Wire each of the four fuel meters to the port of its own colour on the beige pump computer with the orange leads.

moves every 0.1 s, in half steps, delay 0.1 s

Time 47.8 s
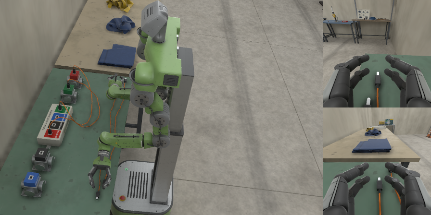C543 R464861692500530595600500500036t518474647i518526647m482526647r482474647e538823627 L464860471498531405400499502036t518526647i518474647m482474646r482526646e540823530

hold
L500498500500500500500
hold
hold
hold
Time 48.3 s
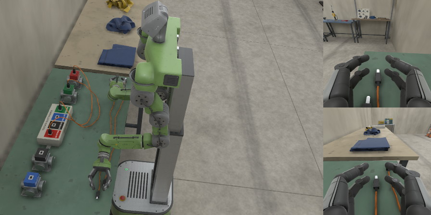C543 R466862692501531595600500499036t518474647i518526647m482526647r482474647e539823627 L464863471498531405400499502036t518526647i518474647m482474646r482526646e539824530

L500500500
R497500501 L499500502
R495502502 L497500503
hold
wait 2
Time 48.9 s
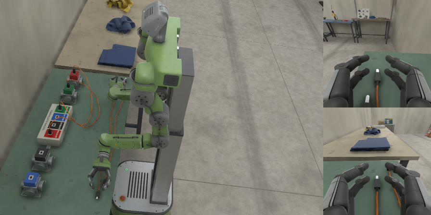C543 R465863692501531595600500499036t518474647i518526647m482526647r482474647e539823627 L464863471498531405400499502036t518526647i518474647m482474646r482526646e539824530

R499518502500502500500e496514500 L500518500e498514499
R498534504 L498534499
R498540504 L498540499501502498500
R499536502 L499536502
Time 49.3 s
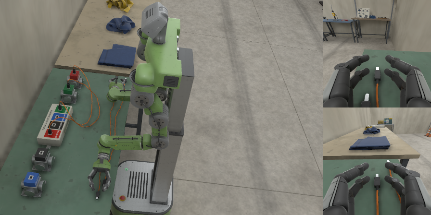C543 R465866693501531595600500498036t518474647i518526647m482526647r482474647e537826627 L463866471498531405400499502036t518526647i518474647m482474646r482526646e538826530

R500532500 L499532502
R500524500498500499500 L500524500500500500500
R500512500 L503514499
hold
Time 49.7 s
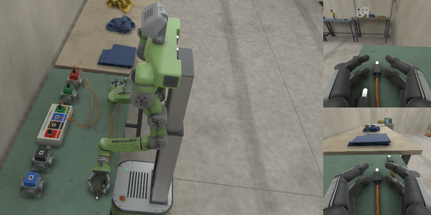C543 R464873693502531595600500498036t518474647i518526647m482526647r482474647e535827627 L463873471498531405400500502036t518526647i518474647m482474646r482526646e536827530

hold
R500500500
Lm500508500r500490500
Lm500518496r500481495
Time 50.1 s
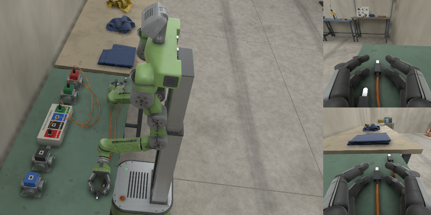C543 R465874693502531595600500498036t518474647i518526647m482526647r482474647e535827627 L463874471498531405400500502036t518526647i518474647m482474646r482526646e537827530

Lm500520493r500480493
Lm500520491r500480491
Lm500519491r500481491
Lm500519491r500481491
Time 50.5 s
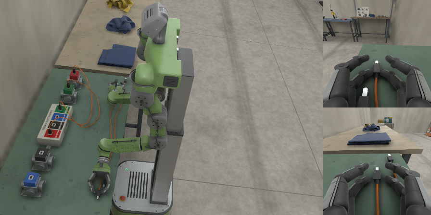C543 R465874693502531595600500498036t518474647i518526647m482526647r482474647e535827627 L463874471498531405400500502036t518526647i518474647m482485644r482514644e537827530

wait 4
Rm500487500r500513500
Rm500479493r500521493
Rm500479493r500521493
Rm500480491r500520491
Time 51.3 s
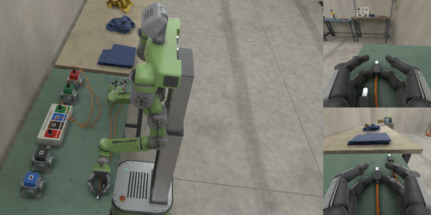C543 R465874693502531595600500498036t518474647i518526647m482516646r482484646e535827627 L463874471498531405400500502036t518526647i518474647m482485644r482514644e537827530

Rm500480491r500520491
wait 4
R501484498 L499484502
R501466498 L499466502
R501450494 L499448506
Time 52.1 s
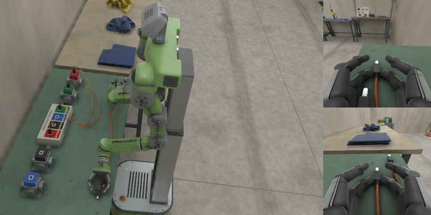C543 R465872693502531595600500498036t518474647i518526647m482514645r482486645e536826627 L463872472498531405400500502036t518526647i518474647m482485644r482514644e537826530

R500442489 L502442512
R501446487 L501446513
R500458489 L502458512
R499476493 L499476506
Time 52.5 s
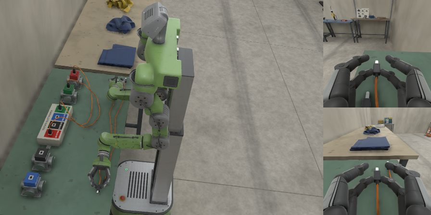C543 R465861691501532595600500499036t518474647i518526647m482514645r482486645e539824628 L463860474498532405400500503036t518526647i518474647m482485644r482514644e540825528

R499492497
hold
hold
R499482491 L494486504
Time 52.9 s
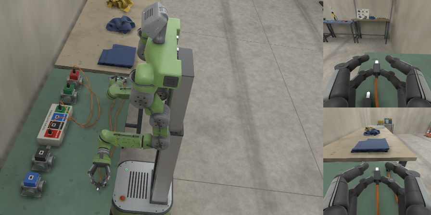C543 R465859690502531595600500498036t518474647i518526647m482514645r482486645e539824628 L463859474498531405400500502036t518526647i518474647m482485644r482514644e540825528

R499462482 L488472508
R499440471500498500500 L479456513500504500500
R498422464498496499500 L471446518500510500500
R494410454496492500500 L465440522504518500500
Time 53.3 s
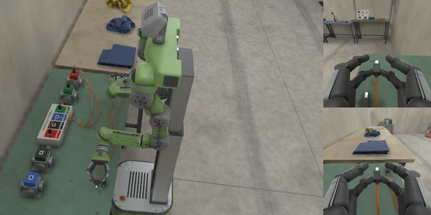C543 R464849685500532595600500500036t518474647i518526647m482514645r482486645e541822632 L460852476496531405400500504036t518526647i518474647m482485644r482514644e538824527

R486406446490486502500 L460440522511526500500
R477410438484482502500 L458448521517526501500
R468418434478478501500 L457458519519524502500
R458434432472478503500 L458468517523522501500
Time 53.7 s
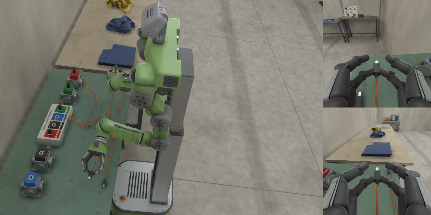C543 R461831673490540591599502511036t518474647i518526647m482514645r482486645e539818638 L451841481480540410402499521036t518526647i518474647m482485644r482514644e539823526

R449450432470480504500 L459474515525520502500
R445464435467482505500 L461480514529516504500
R444474439465484507500 L462484512530512502500
R443484441463486506500 L462486512532508501500
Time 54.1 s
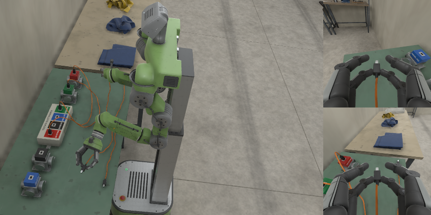C543 R450822659476559577597509524036t518474647i518526647m482514645r482486645e528817636 L442836485468555423406492533036t518526647i518474647m482485644r482514644e534823530

R442492442463490506500 L460490511532504501500
R438496441461494505500 L460494513533502499500
R437496440461496505500 L460496513533500499500
R437496440462498503500 L460498513533500499500
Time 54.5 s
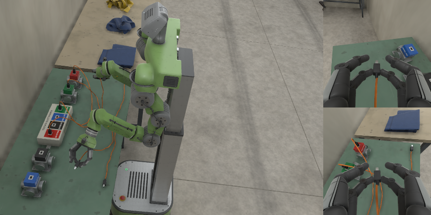C543 R437821646469576557595519526036t518474647i518526647m482514645r482486645e514816630 L433835488467572439407484532036t518526647i518474647m482485644r482514644e521824532

R437498438460500502500 L460500511533500499500
R437498438460500502500 L460500511533500499500
R439498439460500502500 L462500512533500499500
R439500439460500502500 L461500514533500499500
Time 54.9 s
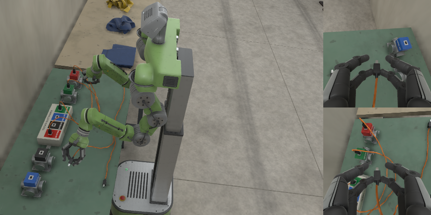C543 R423821632468589534595526519036t518474647i518526647m482514645r482486645e500812626 L425836491467584457406478527036t518526647i518474647m482485644r482514644e507823530

R439500439460500502500 L461502514533500499500
R439500439461502500500 L461502514532498496500
R439500439460502498500 L462500512531498494500
R437502438459504493500 L464500513532496492500
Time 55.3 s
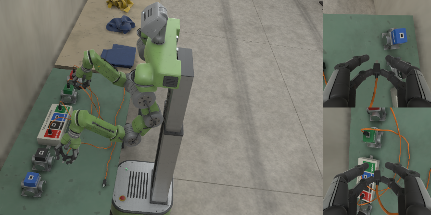C543 R412821620468594511595530512036t518474647i518526647m482514645r482486645e490810625 L417836494469592476406474522036t518526647i518474647m482485644r482514644e498821527

R434502437461504490500 L464502513531496489500
R432502431464504487500 L463502515529496488500
R428500425467504486500 L461502514529494488500
R425502422472504484500 L461502514530494487500e448460475
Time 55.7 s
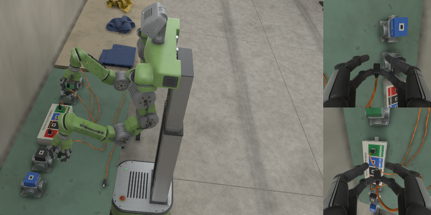C543 R398821605476596486597524502036t518474647i518526647m482514645r482486645e474807623 L409837497477597496404477514036t518526647i518474647m482485644r482514644e486816522

R425508422477502483500 L461502516528496486500e448452475
R432528425484502482500e446494488 L457502519527498483500e441452475
R446554433488502482500e469488487 L452504521527498483500e433454473
R465578450494502484500 L443500526526498481500e423448476
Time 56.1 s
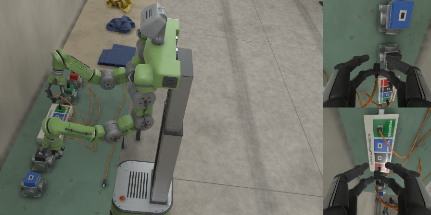C543 R381826587490595470599510497036t518474647i518526647m482514645r482486645e453802618 L399838501489598518401488506036t518526647i518474647m482485644r482514644e470804515

R485598470497502488500e487506490 L437504530521498481500e417446480
R502600486499502493500e501510498 L438508528513498486500e425456487
R514590493 L444514524506500492500
R523570497 L462518517503500497500
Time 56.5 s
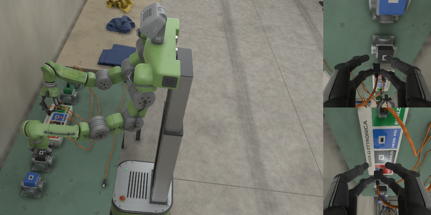C543 R377842580498595469600501496036t518474647i518526647m482514645r482486645e452802616 L387839506501595530400499504036t518526647i518474647m482485644r482514644e458796512

R524546500499500502500 L476516509
R515520500 L491510505
R508506501
hold
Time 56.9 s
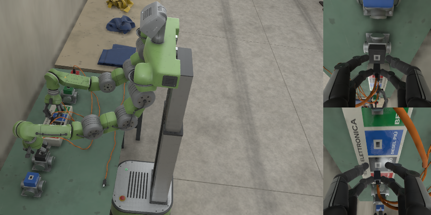C543 R381853579498595468600501496036t518474647i518526647m482514645r482486645e457808617 L381843508502595532400501504036t518526647i518474647m482485644r482514644e452795512

hold
hold
hold
hold
R505496504 L506496502
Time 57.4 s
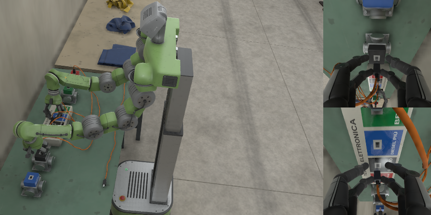C543 R381853580498595468600501496036t518474647i518526647m482514645r482486645e457808617 L381843508502595532400501504036t518526647i518474647m482485644r482514644e452795512

hold
hold
R502498501
hold
R502502501 L502504501
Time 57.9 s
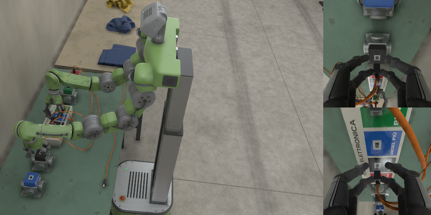C543 R381853580498595468600501496036t518474647i518526647m482514645r482486645e457808617 L381843508502595532400501504036t518526647i518474647m482485644r482514644e453795512

R504508502501500498500 L502512501
R504512500502500496500 L502516501
R503512499 L504514502
R502512501 L504512502
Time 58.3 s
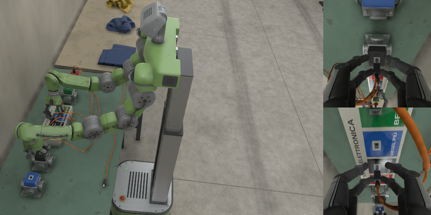C543 R381855579499595469600500496036t518474647i518526647m482514645r482486645e456807616 L381846508502595532400501504036t518526647i518474647m482485644r482514644e453797512

R503510503 L504510502
R503510503 L503510503
R504512502 L501510503
R502514501 L501514503
